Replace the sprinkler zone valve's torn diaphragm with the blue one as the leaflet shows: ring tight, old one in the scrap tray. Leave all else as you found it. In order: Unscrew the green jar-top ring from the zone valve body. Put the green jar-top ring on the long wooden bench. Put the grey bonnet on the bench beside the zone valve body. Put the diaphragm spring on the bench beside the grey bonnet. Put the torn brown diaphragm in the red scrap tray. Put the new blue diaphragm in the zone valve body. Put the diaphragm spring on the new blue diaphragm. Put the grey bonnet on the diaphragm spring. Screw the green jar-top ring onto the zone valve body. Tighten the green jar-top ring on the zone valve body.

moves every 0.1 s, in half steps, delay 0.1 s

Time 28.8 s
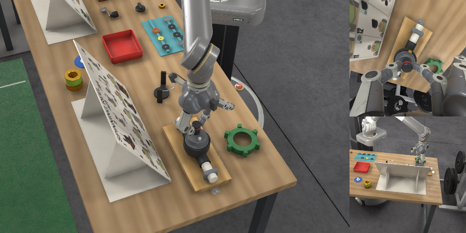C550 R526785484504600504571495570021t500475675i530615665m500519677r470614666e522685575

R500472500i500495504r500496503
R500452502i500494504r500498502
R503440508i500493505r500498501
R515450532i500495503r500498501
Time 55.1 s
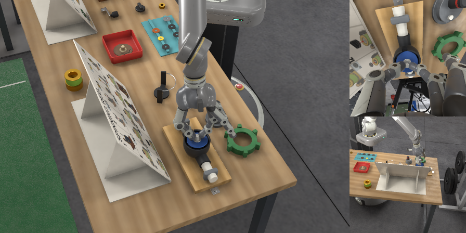C550 R527794483509597477598495519007t500483675i530595676m500512677r470599675e522678584

R500504502510500502500
R501508496517498503500
R501510492521500503500t500511496m500485494r500499500
R501510492523500505500
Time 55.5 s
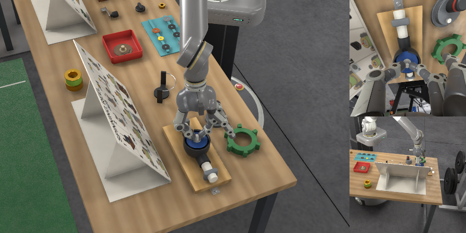C550 R527794483508599488598495519007t500483675i530595676m500513677r470599675e523681579

R501510492521500505500
R503510491519500503500r500498501
R501506494510500502500
hold
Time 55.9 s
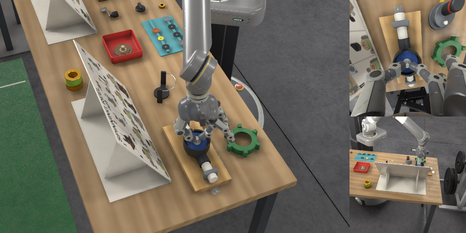C550 R527796482505600501598495519007t500483675i530595676m500513678r470597676e525688571

hold
Rt500508497m500488495r500499500
Rt500503499m500496499r500500499
Rt500499500m500501500r500501500
Rt500498500m500502500
Rt500497500m500503500
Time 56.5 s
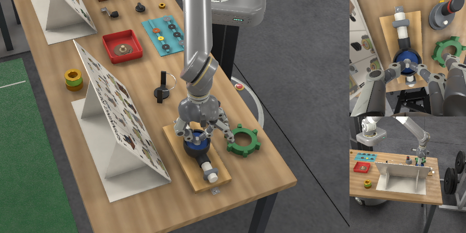C550 R527796482505600501598495519010t500482675i530595676m500515678r470597676e525688571

Rt500496500m500504500
Rt500492500i500514493m500508500r500513492
Ri500520489r500519488
Rt500496500i500522486r500520487
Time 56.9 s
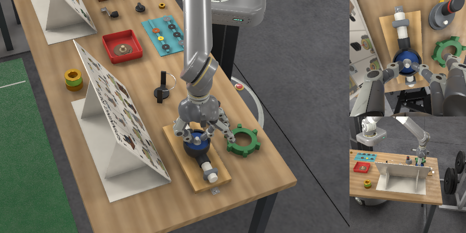C550 R527796482505600501598495519023t500475675i530606671m500522678r470607670e525688571

Ri500515489r500515489
R500500500i500511491r500510492
R500488502
R501472504i500504497r500504497
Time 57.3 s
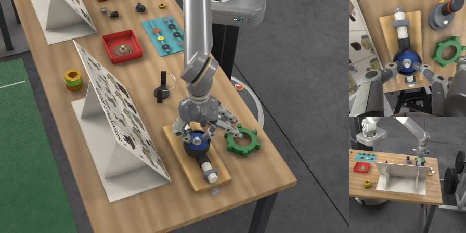C550 R528794482505600501598495519026t500474676i530622659m500523678r470623659e525687571

R498460516500496500500i500502498
R497458535500488500500i500501499
R494478566500478500500r500501499
R494504590502470500500
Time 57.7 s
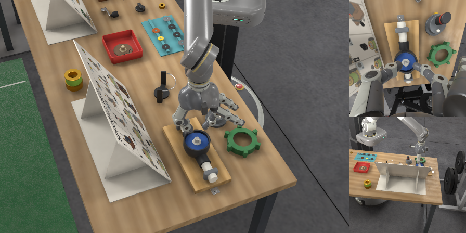C550 R527787490505600501596495528026t500474676i530624657m500523678r470623658e525679580

R493520598502468500500
R493524596500468500500
R493524598502466500500
R493526598502466500500
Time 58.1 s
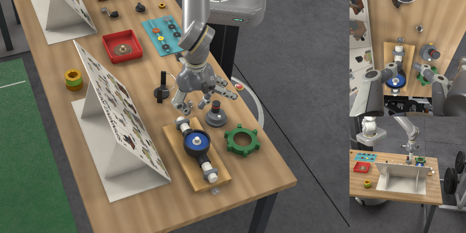C550 R525791512504600502586496552026t500474676i530624657m500523678r470623658e525670593

R494532590502470500500
R494538582502474500500
R495542559502480500500
R498544539502486500500
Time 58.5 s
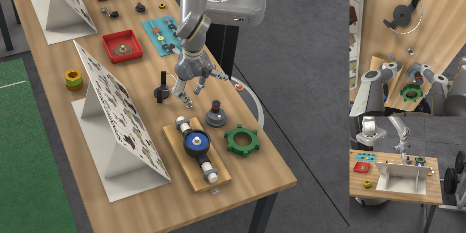C550 R524799530503600503573496568026t500474676i530624657m500524678r470623658e525667601

R499538518
R499526506
R500514502500500500500
hold
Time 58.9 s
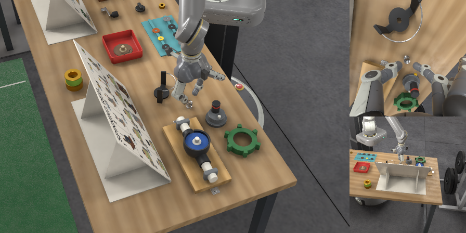C550 R524804532504600503571495570026t500474676i530624657m500524678r470623658e523668600

R500502500
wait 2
R500512500t500497500m500503500
R500524498
R500534498
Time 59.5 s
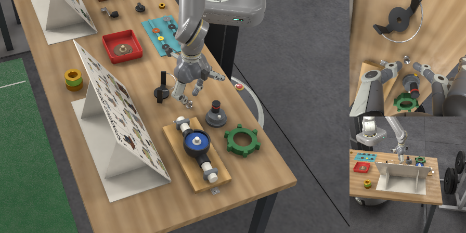C550 R524806532504600503571495570028t500473676i530624657m500525678r470623658e523669598

R500534498
R500526500
R500516500
R500508502
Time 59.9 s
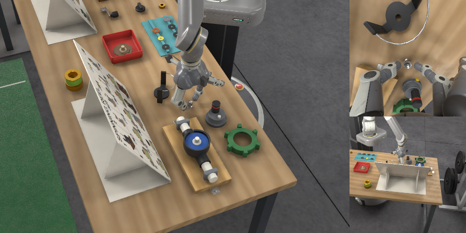C550 R524812532504600504571495570032t500471676i530624657m500526678r470623658e521671595

hold
hold
hold
Rt500508500m500495500
Rt500510500
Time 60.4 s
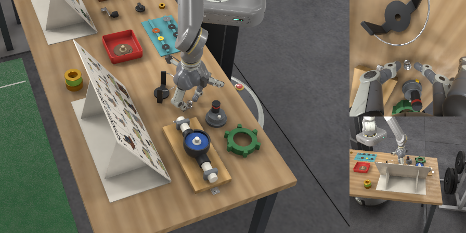C550 R524812532504600503571495570032t500471676i530624657m500526678r470623658e521671595

Rt500504500m500495500
Rt500505500m500495500
Rm500495500
Ri500500501m500497499r500501499
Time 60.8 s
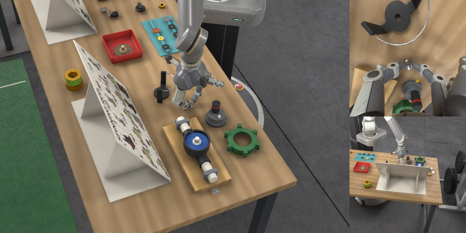C550 R524812532504600503571495570018t500479676i530624657m500520678r470623658e521671595

Rt500505498i500496504m500492497r500498501
Rt500508497i500493506m500488495r500494505
R500496500i500493506m500488495r500492507
R500482500t500508497i500492506m500487495r500493505
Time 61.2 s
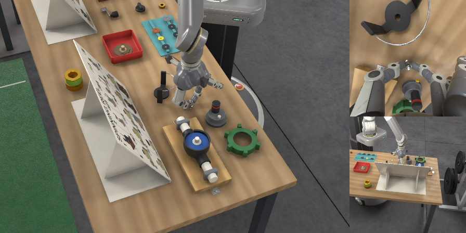C550 R524812532504600503571495570015t500480675i530619662m500519678r470615665e521671595

R499462494i500492506r500494504
R500442486i500492506m500488496r500495503
R503436465t500508497i500492505r500493504
R505438441i500492505r500493504
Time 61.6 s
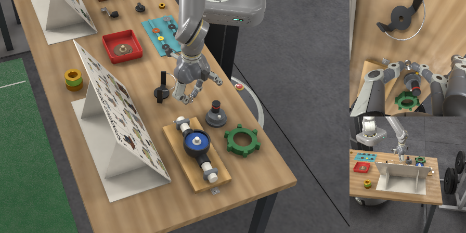C550 R524800528503600503571496570015t500480675i530610669m500519678r470608670e524667600

R506450418502498500500i500493504r500493504
R508464406i500492504r500493504
R507474404
R507476402i500494503r500496502
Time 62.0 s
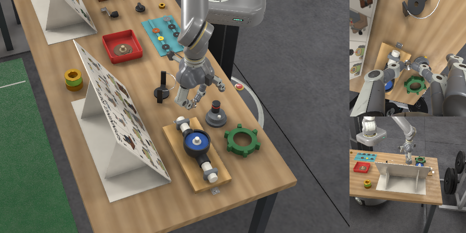C550 R526790509504600504571494571015t500480675i530600674m500519678r470600674e523673591

R507478404498498500500i500494503
R506480406
R506490418r500498501
R506502432
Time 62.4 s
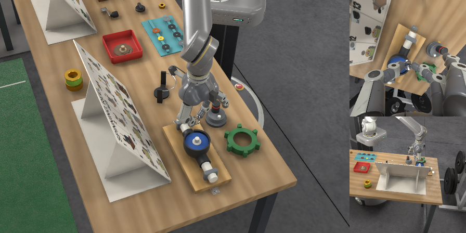C550 R527785488504600504570494571015t500480675i530595676m500519678r470598675e522682577

R503512453
R501518478
R499516492
hold
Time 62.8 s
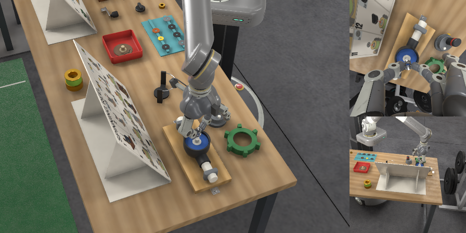C550 R527788482504600504570495571015t500480675i530595677m500519678r470597676e522688572

hold
R500502502
hold
hold
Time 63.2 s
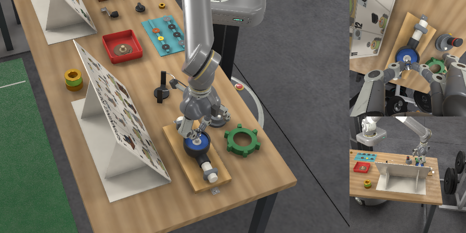C550 R527788482503600503570495571015t500480675i530595677m500519678r470597676e522687572

hold
R502514500
R502524500
R500526500
R500522500
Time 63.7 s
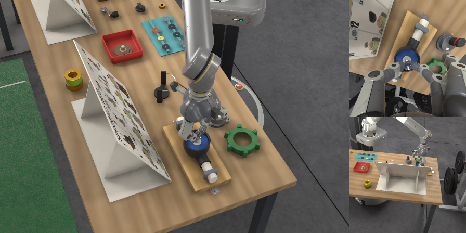C550 R527792482503600504570495571015t500480675i530595677m500519678r470597676e522689571

R500518500
R500516500
R500510500
hold
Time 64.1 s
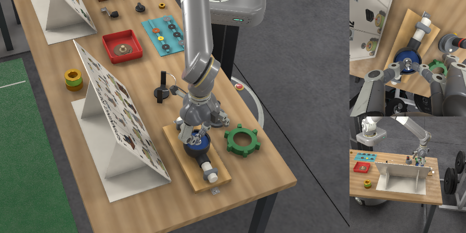C550 R527795482503600503570495571015t500480675i530595677m500519678r470597676e522690570

hold
Rt500504499m500494498
Rt500501500m500499500
Rt500498500m500501500
Rt500497500m500503500
R500504500t500496500m500504500
Rt500492500i500509496m500507500r500508496
Ri500517491r500516491
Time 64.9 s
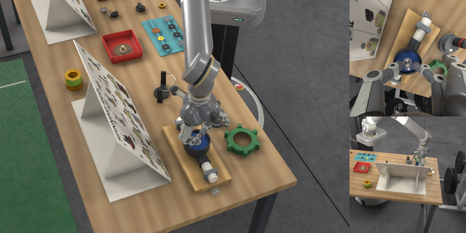C550 R527795481503600503570495571025t500476676i530596676m500524678r470598675e521690570

Ri500521487r500521487
Rt500497500i500518487r500518487
Ri500512491r500512490
R500494500i500509493r500505496
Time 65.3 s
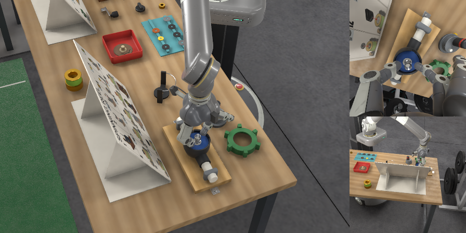C550 R527795481503600503570495571034t500470676i530619662m500528678r470618662e521690570

R500480500r500505496
R503466508i500503497
R507454521r500505496
R519460544
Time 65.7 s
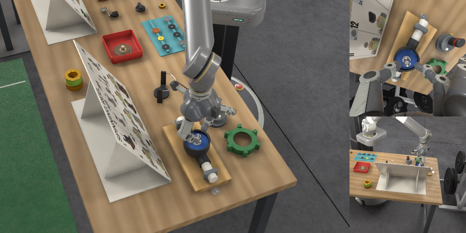C550 R528787483503600503570495571034t500470676i530622659m500528678r470623658e523686574

R531484572i500504497
R538506587r500502498
R540514591502502500500i500503497
R540516589
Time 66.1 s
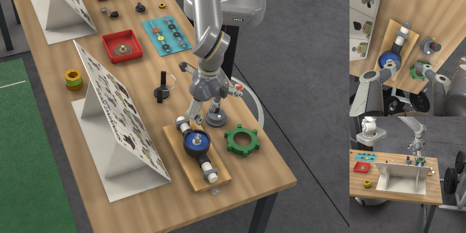C550 R536786501503600503571496571034t500470676i530625657m500528678r470623659e526674586

R538518587
R534520576
R526522561
R518522540
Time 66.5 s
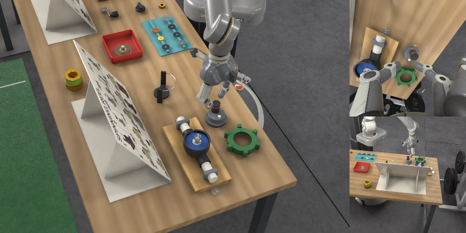C550 R544790518503600503571496571034t500470676i530625657m500528678r470623659e531667596

R510520523
R504516510
R500508502500502500500
hold
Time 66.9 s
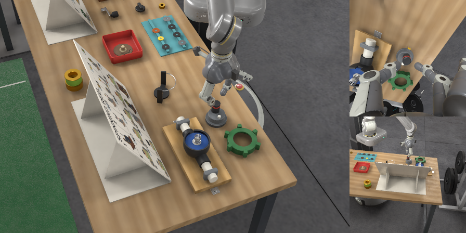C550 R545793521503600503571495570034t500470676i530625657m500528678r470623659e531667597

hold
hold
R500504500
hold
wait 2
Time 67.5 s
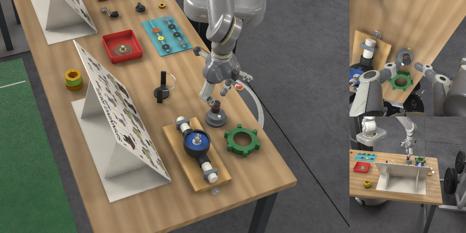C550 R545793521503600503571495570034t500470676i530625657m500528678r470623659e531667597

R500514500
R498528500
R498538500
R498538498
R500530500
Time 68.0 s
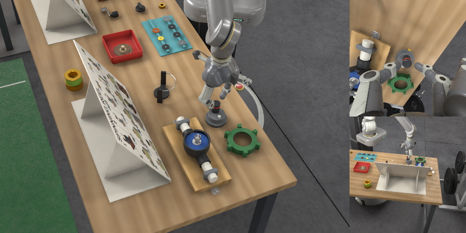C550 R545799521503600504571495570034t500470676i530625657m500528678r470623659e529670593

R500520500
R500512500
hold
hold
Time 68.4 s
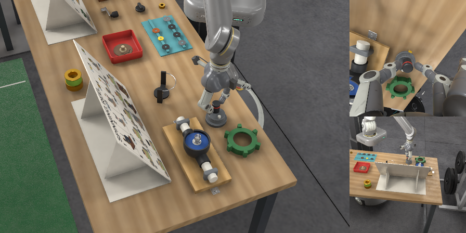C550 R545803521503600503571495570034t500470676i530625657m500528678r470623659e529670591

hold
Rt500505500m500495500r500502498
hold
Rm500495500
Rt500505500m500495500r500502498
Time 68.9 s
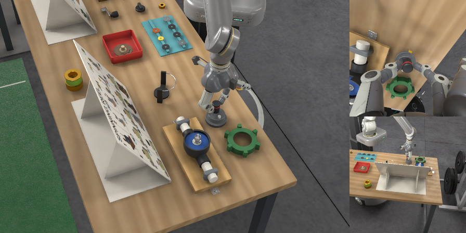C550 R545803521503600503571495570026t500474676i530625657m500523678r470622659e529670591

Rt500505500m500495500
Rt500503499i500499501m500495498
Rt500510496i500494505m500484493r500499500
Rt500516493i500493506m500474488r500496504
R500494500t500518493i500493506m500473488r500493506
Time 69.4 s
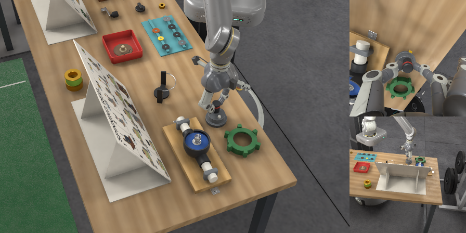C550 R545803521503600503571495570021t500476675i530621660m500521677r470618663e529670591

R500480500t500518493i500492506m500472488r500493505
R497464496i500492506r500493505
R494446489i500492506r500493505
R486436472i500492505r500493505
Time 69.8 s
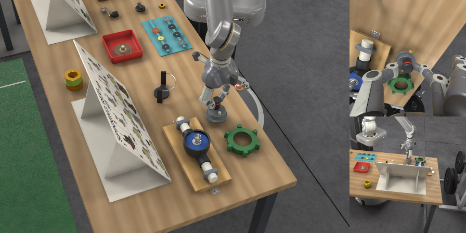C550 R544794520503600503571496570020t500477675i530612667m500520677r470610668e530668595

R477434453502498500500i500492505
R468438438i500492505r500498501
R465444429i500492504r500501499
R462448427500498500500
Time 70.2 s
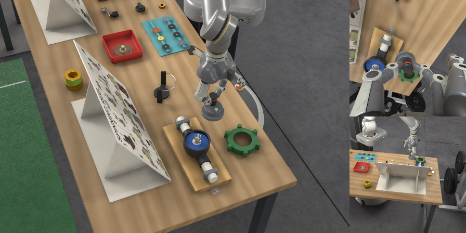C550 R538780507504600504571495571020t500477675i530602673m500520677r470604673e528670593

R462450427
R462458427i500496502
R464470427498500500500
R470494438
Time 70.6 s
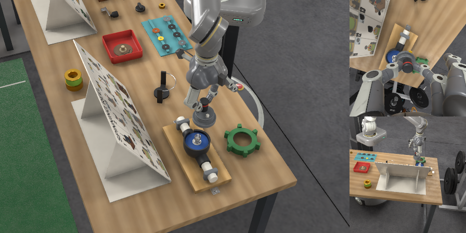C550 R529770491504600504570494571020t500477675i530597676m500520677r470603673e525677583

R478524461
R489536479
R497530492
R500518500
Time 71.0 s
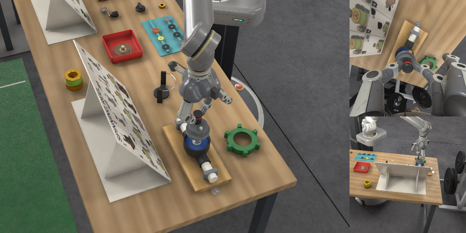C550 R526776485504600504570495571020t500477675i530595676m500520677r470603673e523682577

R500508502
hold
hold
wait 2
R500506498502498502500
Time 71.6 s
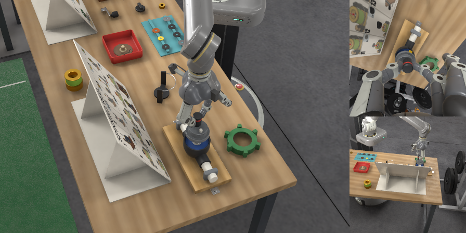C550 R526776485504600504570495571020t500477675i530595676m500520677r470603673e523682577

R500510498507496503500
R501518496509498503500
R501522494509500503500
R503522495509500505500
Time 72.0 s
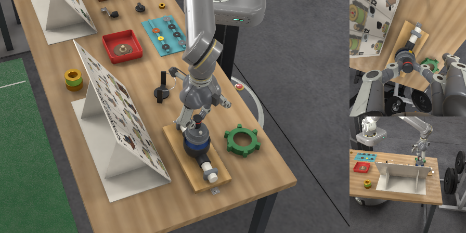C550 R526780484501600509569492572020t500477675i530595676m500520677r470603673e524686573

R503520495509500505500
R503516495
R500512498
R500508500498500500500
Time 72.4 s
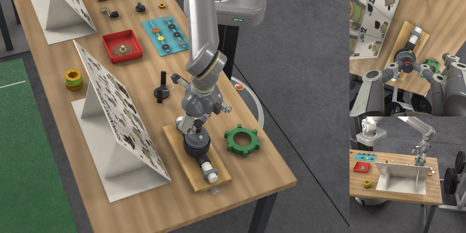C550 R527783483500599513569491572020t500477675i530595676m500520677r470603673e525689569

R500508500496500499500
R498508502491500495500
R495508509489500496500
R496506511487500496500
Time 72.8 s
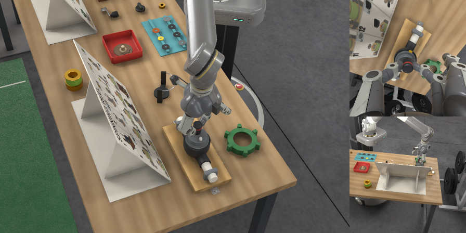C550 R526785484501600508569493572020t500477675i530595676m500520677r470603673e523687572

R498506510489500494500
R497504507493500497500
hold
hold
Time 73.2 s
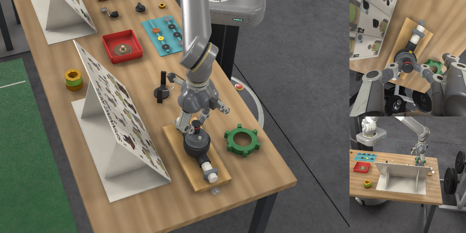C550 R526785485504600502569496572020t500477675i530595676m500520677r470603673e521684576

hold
Rt500516494i500499500m500479492
Rt500506500m500491497r500502498
Rt500480508i500498501m500510504r500501499
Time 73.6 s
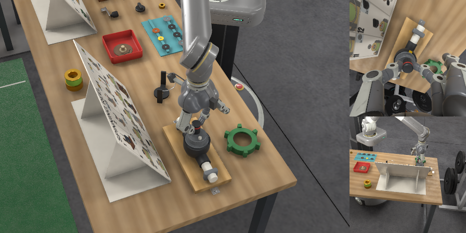C550 R526785485504600503569496572021t500476676i530594676m500521678r470602674e521684576

Rt500451507i500497501m500539507r500496501
Rt500444503i500496502m500564502r500491503
Rt500449495i500497501m500556497
Rt500468492
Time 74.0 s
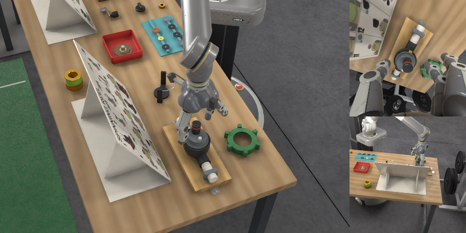C550 R526785485504600503569496572127t500425682i530591678m500576683r470591679e521684576

Rt500482493m500514495r500499499
Rt500491496
R500500500t500499498i500496500m500499499r500496500
R502488500t500510499i500488500m500489500r500488500
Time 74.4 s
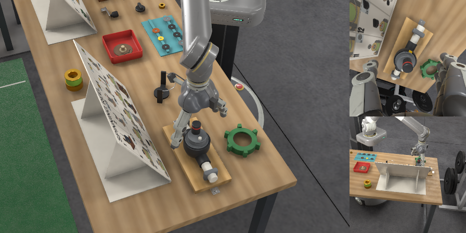C550 R526785485504600503569496572152t500409676i530589678m500589678r470589678e521684576

R506478499i500488500m500489500
R531488489498494500500t500510499i500489499m500490499r500490499
R559506479498488502500t500508499i500491499m500491499r500491499
R580528478499482504500t500507500i500496500m500496500r500496500
